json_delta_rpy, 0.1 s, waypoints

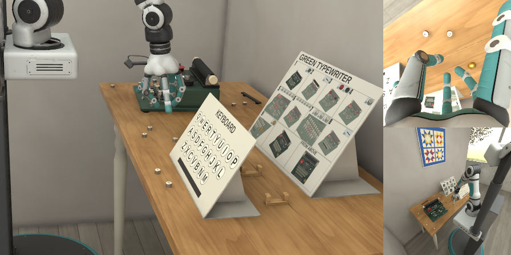R 411 -154 98, 14 0 -99, 97 19 13, 35, tips 0 -25 147, 112 -36 130, 15 21 147, -15 21 147, -112 -36 130. Base. Camera 29 -1715 580, 27 90 -33, 96 -27 7

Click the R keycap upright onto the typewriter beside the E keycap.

{"arm": {"position": {"x": -21.4, "y": -120.3, "z": -11.9}, "rotation": {"roll": -0.5, "pitch": 1.8, "yaw": 3.0}, "thumb": {"thumb_x": 0.0, "thumb_y": -0.1, "thumb_z": 0.0}, "index": {"index_x": 1.0, "index_y": -0.3, "index_z": -0.6}, "middle": {"middle_x": 0.0, "middle_y": 0.1, "middle_z": 0.0}, "ring": {"ring_x": 0.0, "ring_y": 0.2, "ring_z": 0.0}, "little": {"little_x": -1.0, "little_y": -0.4, "little_z": -0.7}}, "base": {"forward": 0.1, "left": 0.0, "turn_left": 0.0}}
